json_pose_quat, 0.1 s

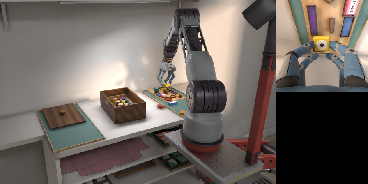R 50 -655 68, 2 -14 -99, 100 3 1, 38, tips 19 -27 147, 18 27 147, -18 18 145, -18 -18 145. Base. Camera 953 686 601, -43 -83 -35, -89 46 0
{"arm": {"position": [0.050, -0.655, 0.068], "rotation": [0.056, 0.696, 0.714, -0.044], "gripper": 0.038, "thumb": [0.019, -0.027, 0.147], "index": [0.018, 0.027, 0.147], "middle": [-0.018, 0.018, 0.145], "ring": [-0.018, -0.018, 0.145]}, "base": [0.000, 0.000, 0.000]}

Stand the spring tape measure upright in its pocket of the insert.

{"arm": {"position": [0.042, -0.686, 0.063], "rotation": [0.053, 0.696, 0.714, -0.049], "gripper": 0.023, "thumb": [0.019, -0.022, 0.146], "index": [0.018, 0.020, 0.146], "middle": [-0.018, 0.022, 0.146], "ring": [-0.018, -0.021, 0.146]}}
